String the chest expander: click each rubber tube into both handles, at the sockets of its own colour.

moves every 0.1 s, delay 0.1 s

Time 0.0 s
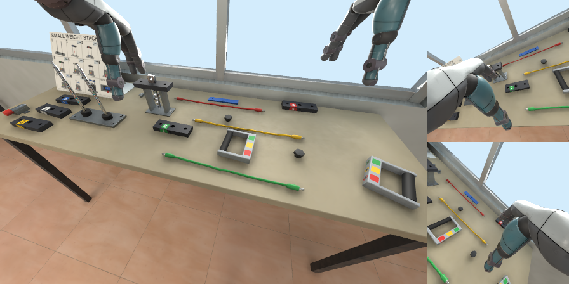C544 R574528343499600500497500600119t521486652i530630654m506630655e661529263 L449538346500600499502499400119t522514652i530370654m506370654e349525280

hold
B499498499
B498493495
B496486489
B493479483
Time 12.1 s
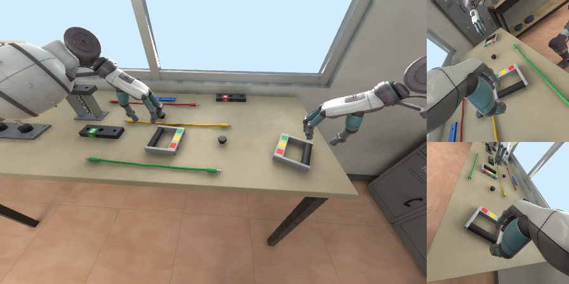C544 R590587345500600500412500548050t521523653i530593654m506593654e669543238 L435586372500600499400500509050t521477653i530407654m506407654e355555286

L500499500
L500500500500500500500
hold
hold
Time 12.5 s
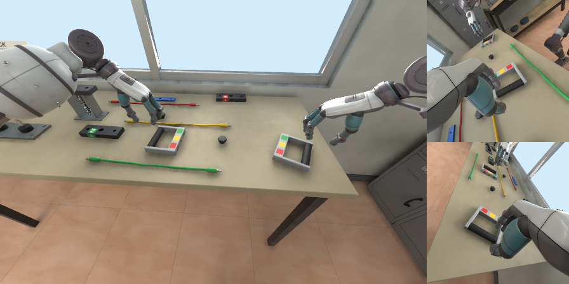C544 R590587345500600500412500548050t521523653i530593654m506593654e669543238 L435587372500600499401500514050t521477653i530407654m506407654e356555287

hold
L500499500
hold
L499499500e499496500
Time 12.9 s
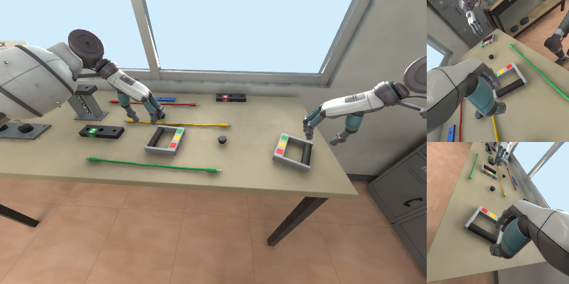C544 R590587345500600500412500548050t521523653i530593654m506593654e669543238 L435587372500600499401500514050t521477653i530407654m506407654e356555287

hold
hold
hold
hold
R493504495t500504500i500497500m500497500 L506505493t500496500i500503500m500503500
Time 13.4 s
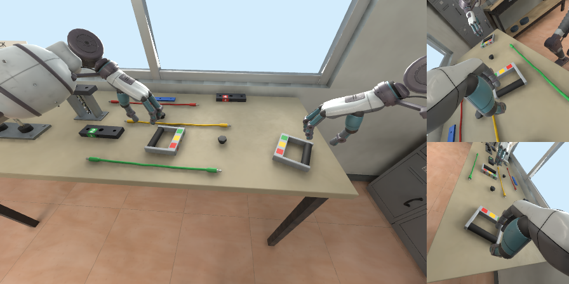C544 R590587345500600500412500548050t521523653i530593654m506593654e669543238 L435587372500600499401500514050t521477653i530407654m506407654e356554287

R486509490t500505500i500496500m500495500 L512510485500501500500t500495500i500504500m500505500
R483515487i500496500 L516516480i500504500
R484518487500501500500t500500501i501500500m499500500 L515519480500501500500t499500500i501500500m499500500
R489521491t501512498i500492499m500497499 L511523485t501488498i500508499m500503499
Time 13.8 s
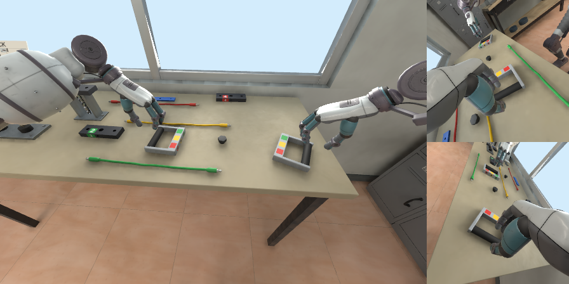C544 R586591342500600500412500548042t521527653i530590654m506589654e669543237 L439591367500600499401500515042t522473653i530410654m506411654e354556285

R494522496t499500500i500499500m500499500 L506524492t500501500i500501500m500501500
R498520499t500506499i500497500m500498500 L502522497t500495500i500504500m500502500e499506497
R499516500t499496501i500502501 L501518500t501481495i500512497m500508498e499503498
R500510499 L500509501t500498500i500501500m500501500
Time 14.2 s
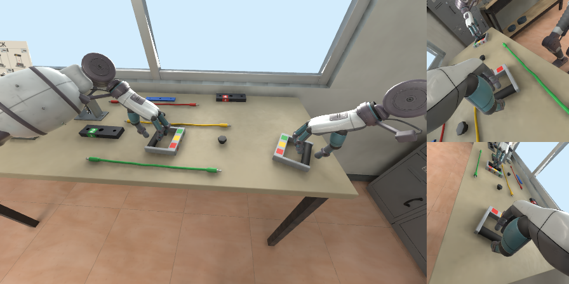C544 R582599340500600500413500549036t521531653i530587654m506588654e669544236 L442600363499600499401499516036t522470653i530414654m506412654e353560282

L500503500t500506501i500496501m500499501
Lt499513503i500493502
R500499501 Lt500508502
Lt500502500i500499500
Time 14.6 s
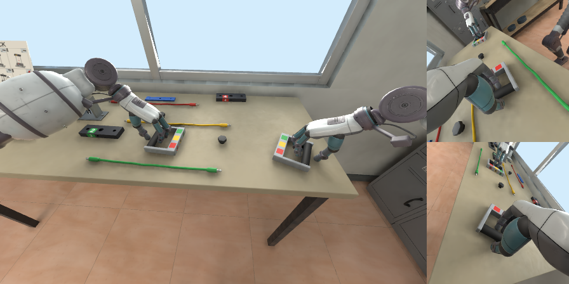C544 R582602339500600500413500549038t521529653i530588655m506587654e669544236 L442603363500600499401500516035t521469653i530413655m506413654e353560282

hold
Rt500504500i500495500m500497501 Lt500493500i500505500m500504500
Rt500506500i500494500m500496501 Lt500494500i500506500m500505500
Ri500494500m500495500 Lm500506500
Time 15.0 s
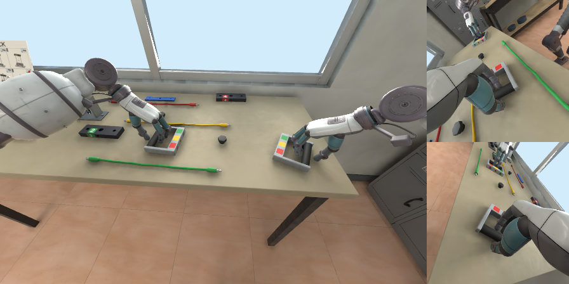C544 R582601340500600500413500549034t521531653i530585655m506586655e669544236 L442603363500600499401500516034t521469653i530415655m506415655e353560282

Rt500505500i500494500m500494500 Lt500495500i500506500m500506500
Rt500504500i500498500m500494500 Li500506500m500506500
Rt500504500m500494500 Lt500496500i500506500m500500499
Rt500499500m500497500 Lt500499499i500502499m500501499
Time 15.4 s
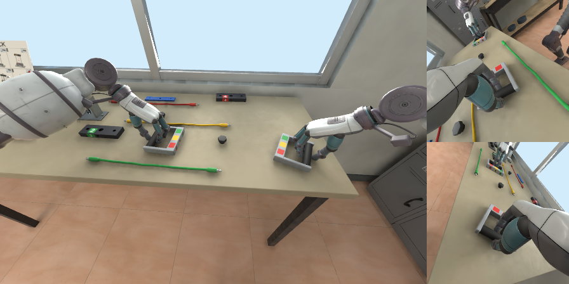C544 R582601340500600500413500549023t521536653i530580655m506580655e669544236 L442603363500600499401500516023t522465654i530421655m506421655e353560282

Rt501513496i500489497m500495498 Lt501485496i499509497m500505498
Rt503526491i499480494m501491496 Lt503472490i499517493m501510496
Rt504537485i499475491m501488494 Lt504463485i499524491m501513495
R500496500t504535486 L499500500
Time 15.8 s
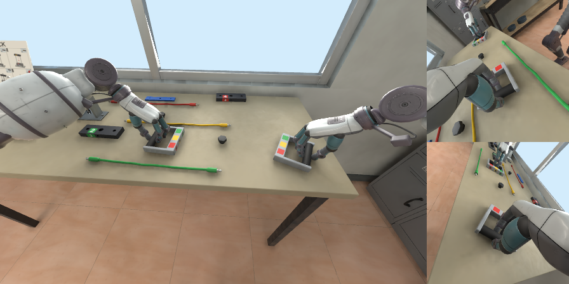C544 R582601340500600500413500549019t521538653i530577654m506578655e669544236 L442603363500600499401500516020t522462653i529423654m506422654e353560282

R500489500t504535486i500476491m500488495 L496500500500498500500t504465486
R500480502 L494500499500497500500
R500471506 L493500499500496500500
R499472515500497500500 L493500499500496500500
